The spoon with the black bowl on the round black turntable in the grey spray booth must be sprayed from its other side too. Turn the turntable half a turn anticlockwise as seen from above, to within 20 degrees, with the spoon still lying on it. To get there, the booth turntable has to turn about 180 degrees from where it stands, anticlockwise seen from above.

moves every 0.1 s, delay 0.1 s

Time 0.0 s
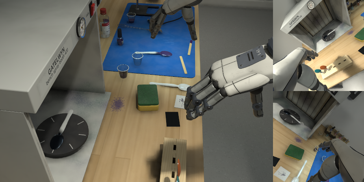C541 R528601430499600500401499515096t515488623i521606624m504606625r487607622l472604602e591568482 L540586340500600500599500485096t515512623i521394624m504394625r487393622l472396602e600584303

hold
Lt507496501i500497499m500499500
Lt537474501i501491496m500491499r500496499
Lt558443487i503475486m500478495r499487495l497496497
Lt550418467i505470479m500461483r497472485l494491493
Lt510413453i505473478m500465479r496470480l490484486
Lt485439464i503484485r496479484l491484485
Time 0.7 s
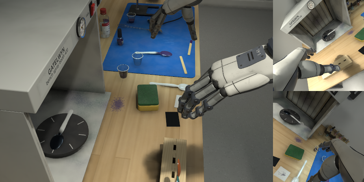C541 R528601430499600500401499515096t515488623i521606624m504606625r487607622l472604602e591568482 L540586340500600500599500485073t575459611i524373613m504369620r486378616l470393601e600584303

Li501495494m501492491l494492492
Lt490491496i499500500m500499499r499498498
Lt495506506i493526520m500519514r500511509l499501501
Lt492521512i490559528m499573520r502550521l502523513
Lt481534510i492580520m501601486r506590499l511563506
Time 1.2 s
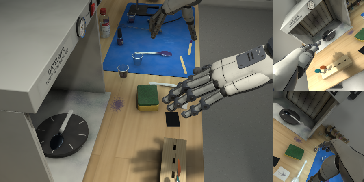C541 R528601430499600500401499515096t515488623i521606624m504606625r487607622l472604602e591568482 L540586340500600500599500485027t560401579i524365606m504353607r483360603l461382591e600584303

Lt467541500i497562506m502580456r507585459l515575477
Lt466542496i501533497m502535457r505548450l511551456
Lt467544495i500512498r502512468l507516464
Lt472540493l503501485
Lt472542490i499505499m500501498r500500495l501500496
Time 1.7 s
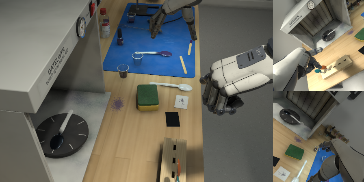C541 R528601430499600500401499515096t515488623i521606624m504606625r487607622l472604602e591568482 L540586340500600500599500485000t552413590i515441627m506456579r490460571l477462564e600584303

L496502502t473542490i498505499m500501498
L489505504t475540491m500501498l500500499
L480509507501501502500m500500498r500500499
L473512509501500503500t489534494
L465514511501499504500t496510498i497501499m500499498
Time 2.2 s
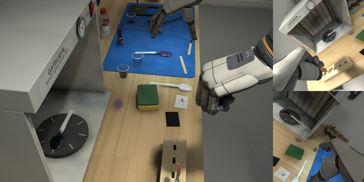C541 R528601430499600500401499515096t515488623i521606624m504606625r487607622l472604602e591568482 L535588342499600501599501484000t531444583i516446626m506457576r490460566l478462560e598585305

L458514512501499506500t498505498
L455515511501499507500t498503500i498502499
L454516510500498508500i498502499
L454515510500498509500t497500500
L454515510501498510500i498502500
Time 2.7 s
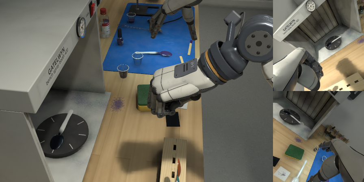C541 R528601430499600500401499515096t515488623i521606624m504606625r487607622l472604602e591568482 L510597349488599502598512487000t524457580i516448625m506456574r490460566l478461560e587591317

L454517510501497510500t498499500i499502500
L455517511501497511500
L457518513500497512500t499500500i500503499
L457519514500497513500
L458520515501497513500
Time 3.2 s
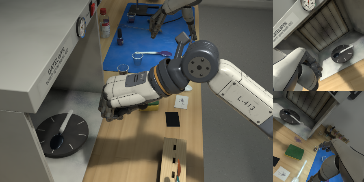C541 R528601430499600500401499515096t515488623i521606624m504606625r487607622l472604602e591568482 L487605354472596503596528491000t522456580i517451625m506456574r490460566l478461560e581595327

L459521516501497512500
L461521516501496512500
L464520516501496513500
L472516513500497512500
L480513511500497511500
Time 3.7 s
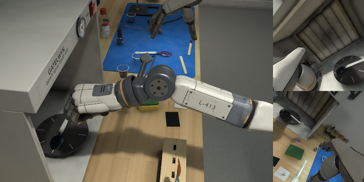C541 R528601430499600500401499515096t515488623i521606624m504606625r487607622l472604602e591568482 L463617364450587501587550498000t522456580i517453624m506456574r490460566l478461560e573596347

L488507507500498508500
hold
L499500500
hold
hold
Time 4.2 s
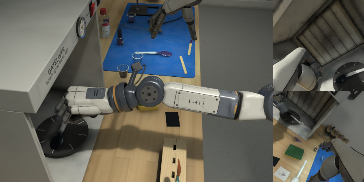C541 R528601430499600500401499515096t515488623i521606624m504606625r487607622l472604602e591568482 L459620366443582500582557499000t522456580i517453624m506456574r490460566l478461560e573595352

R500503500 L500503500
R500509500e500509500 L500509500e500509498
R500517500e500518500 L500517500e500518498
R500523500e500523500 L500523499e500523499
R500526500e500524500 L500527499e500523501
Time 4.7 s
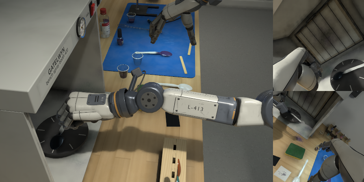C541 R528607430499600500401499515096t515488623i521606624m504606625r487607622l472604602e591572482 L459626366443582500582557500000t522456580i517453624m506456574r490460566l478461560e573599352

R500526500e500523501 L500526500e500522501
R500524500e500522500 L500523501e500522501
R500520500e500521500 L500520500e500521500
R500517500e500519500 L500517500e500520499
R500511500e500515499 L500512500e500517498
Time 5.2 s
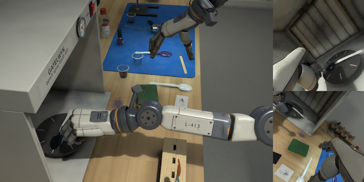C541 R528620430499600500401499515096t515488623i521606624m504606625r487607622l472604602e591585482 L459639366443582500582557500000t522456580i517453624m506456574r490460566l478461560e573611352

R500504500
hold
hold
hold
hold
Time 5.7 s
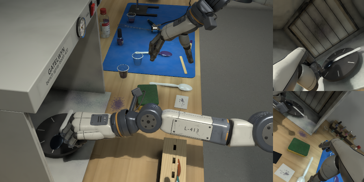C541 R528622430499600500401499515096t515488623i521606624m504606625r487607622l472604602e591588482 L459640366443582500582557500000t522456580i517453624m506456574r490460566l478461560e573616352

L499501500
L498502501
L497503502
L497504502
L497505501
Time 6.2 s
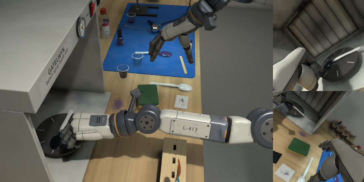C541 R528622430499600500401499515096t515488623i521606624m504606625r487607622l472604602e591588482 L458642367443582500582557500000t522456580i517453624m506456574r490460566l478461560e572614353

L498505501
L499505501
L500505500
L500505499
L500505500
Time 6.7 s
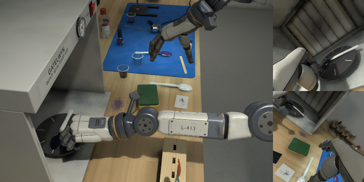C541 R528622430499600500401499515096t515488623i521606624m504606625r487607622l472604602e591588482 L457645367443582500582557500000t522456580i517453624m506456574r490460566l478461560e571612357

L500505500
L500505500
L500506500
L500500500
hold
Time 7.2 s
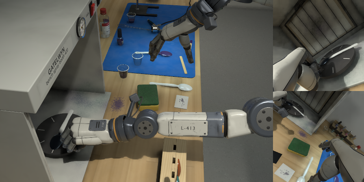C541 R528622430499600500401499515096t515488623i521606624m504606625r487607622l472604602e591588482 L457646367443582500582557499000t522456580i517453624m506456574r490460566l478461560e571611358

Li499498501
Li499497501
Li500498501
hold
hold
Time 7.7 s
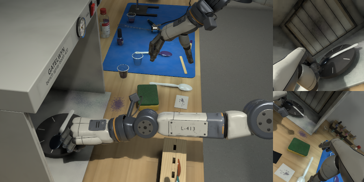C541 R528622430499600500401499515096t515488623i521606624m504606625r487607622l472604602e591588482 L457646367443582500582557500000t522456580i517450625m506456574r490460566l478461560e571612358

Li500501500
L502501502
L504502505
L507502508i500501500
L509503511
L509504514
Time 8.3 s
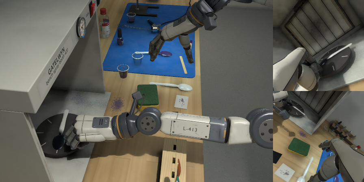C541 R528622430499600500401499515096t515488623i521606624m504606625r487607622l472604602e591588482 L460646370443582500582557500000t522456580i517452625m506456574r490460566l478461560e573618354

L508504518
L505504520i500501500
L503505521
L500505520
L497504519
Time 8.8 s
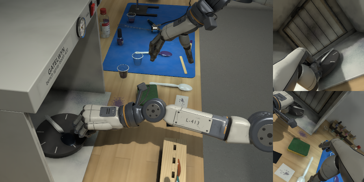C541 R528622430499600500401499515096t515488623i521606624m504606625r487607622l472604602e591588482 L462646379442582500582558500000t522456580i517452624m506456574r490460566l478461560e575622357

L495504516
L494504512500500500500
L494503509
L496503506
L498503503i500499500
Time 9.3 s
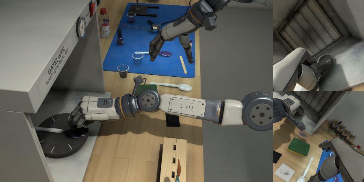C541 R528622430499600500401499515096t515488623i521606624m504606625r487607622l472604602e591588482 L460646387442582500582558500000t522456580i517453624m506456574r490460566l478461560e572613368

hold
hold
L500498498500500499500i499498501
L500491497i500499500
L499485492i499497501
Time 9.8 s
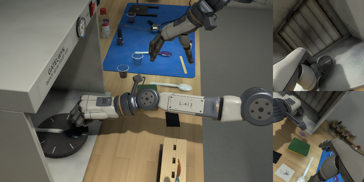C541 R528622430499600500401499515096t515488623i521606624m504606625r487607622l472604602e591588482 L459644387443582500582557500000t522456580i517453624m506456574r490460566l478461560e572613367

L498482485i500498501
L497485474i500498501
L497491466
L497501466500499500500
L497509471
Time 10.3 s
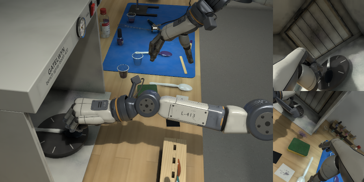C541 R528622430499600500401499515096t515488623i521606624m504606625r487607622l472604602e591588482 L458638374443582500582557500000t522456580i518452625m506456574r490460566l478461560e572614359

L498513481
L499512490
L500508496
hold
hold
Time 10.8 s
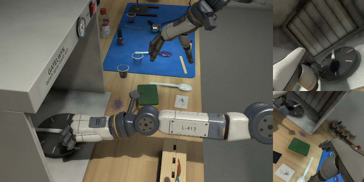C541 R528622430499600500401499515096t515488623i521606624m504606625r487607622l472604602e591588482 L458644367443582500582557500000t522456580i518452625m506456574r490460566l478461560e571614356

hold
L500501501
L500502501
L499503500
L499503500
L500503501
L500503500
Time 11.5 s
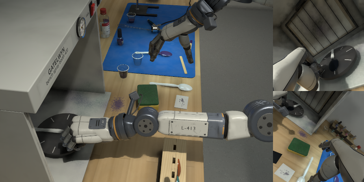C541 R528622430499600500401499515096t515488623i521606624m504606625r487607622l472604602e591588482 L457645367443582500582557500000t522456580i518452625m506456574r490460566l478461560e571613357

L500504499
L500503500
L500505500
L500507500
L500500500
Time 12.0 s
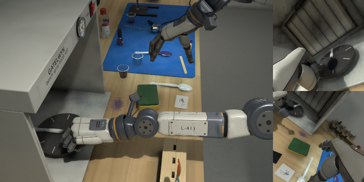C541 R528622430499600500401499515096t515488623i521606624m504606625r487607622l472604602e591588482 L457646367443582500582557500000t522456580i517452625m506456574r490460566l478461560e571612359

L501499500
Li499501500
hold
hold
hold
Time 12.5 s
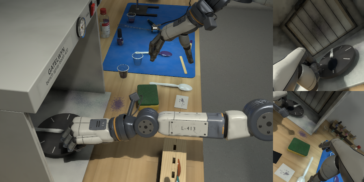C541 R528622430499600500401499515096t515488623i521606624m504606625r487607622l472604602e591588482 L457646367443582500582557500000t522456580i517452625m506456574r490460566l478461560e571613358

L501501501i500502499
L503502503
L505502505i500503499
L507503508i500501500
L509504512i500502500
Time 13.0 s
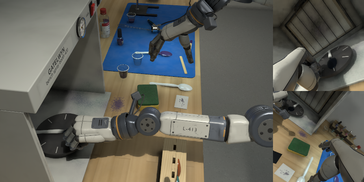C541 R528622430499600500401499515096t515488623i521606624m504606625r487607622l472604602e591588482 L459646369443582500582557500000t522456580i517453624m506456574r490460566l478461560e573618356

L509504516500501499500i500501500
L507504519
L505505520
L502505520i499500500
L499505520
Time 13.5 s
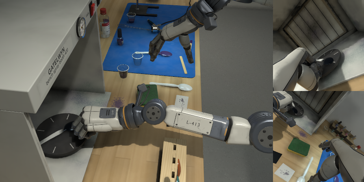C541 R528622430499600500401499515096t515488623i521606624m504606625r487607622l472604602e591588482 L463646379443582500582557500000t522456580i517453624m506456574r490460566l478461560e575622359

L496505519i499499500
L495504515
L495504511
L496503508i499498501
L497503505
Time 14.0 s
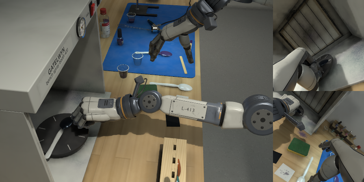C541 R528622430499600500401499515096t515488623i521606624m504606625r487607622l472604602e591588482 L461646386443582500582557500000t522456580i517453624m506456574r490460566l478461560e573617366

Li499499500
hold
Li500501500
Li500503499
L500500500i500501500
L500493500i500502499
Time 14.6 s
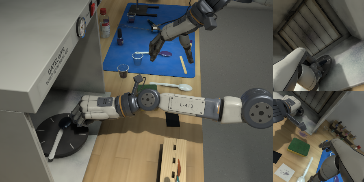C541 R528622430499600500401499515096t515488623i521606624m504606625r487607622l472604602e591588482 L460646387443582500582557500000t522456580i517451625m506456574r490460566l478461560e572614368

L502483499
L505472499i500501500
L511467499i500499501
L520467498
L526469497
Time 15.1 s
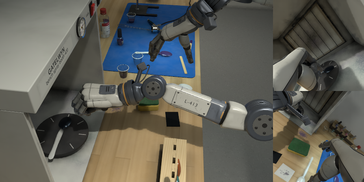C541 R528622430499600500401499515096t515488623i521606624m504606625r487607622l472604602e591588482 L464633386443582500582557500000t522456580i517452625m506456574r490460566l478461560e573619363

L534471496
L542475495
L541482494
L532489495
L519494497
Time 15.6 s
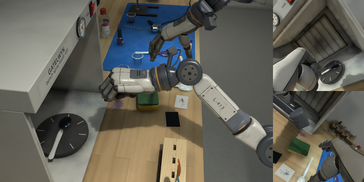C541 R528622430499600500401500515096t515488623i521606624m504606625r487607622l472604602e591588482 L485620383443582500582557500000t522456580i518453624m506456574r490460566l478461560e581631351

L507498499
hold
hold
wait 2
Lt499500501i499498501
Lt499499508i499487503m500500507r500501502
